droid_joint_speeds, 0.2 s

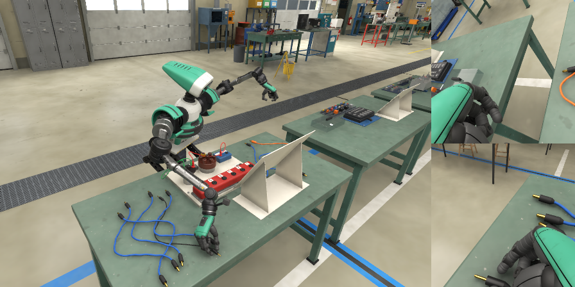R joints 104 63 -110 60 52 -60 130, 636 -650 15, 52 -11 -85, -24 -97 -2, 8, tips 15 30 124, 16 63 125, 6 44 74, -10 40 66, -21 39 60. L joints 85 95 -37 113 81 -92 39, 448 456 269, 0 -1 -100, -92 -39 0, 16, tips 18 -25 106, 17 -68 108, 6 -44 74, -10 -40 66, -21 -39 60. Torso joints 159. Base. Camera 979 -1319 917, -41 77 -48, 87 49 4

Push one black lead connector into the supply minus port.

[0.02, 0.02, 0.00, 0.05, -0.02, -0.03, 0.02, 0.91, 0.000, 0.000, 0.000, 0.000, 0.000, 0.000, 0.000, 0.000, 0.000, 0.000, 0.000, 0.000, 0.000, 0.000, 0.000, 0.00, 0.01, 0.00, 0.00, 0.00, 0.00, 0.00, 0.83, 0.000, 0.000, 0.000, 0.000, 0.000, 0.000, 0.000, 0.000, 0.000, 0.000, 0.000, 0.000, 0.000, 0.000, 0.000, 0.000, 0.000, 0.000, 0.00]
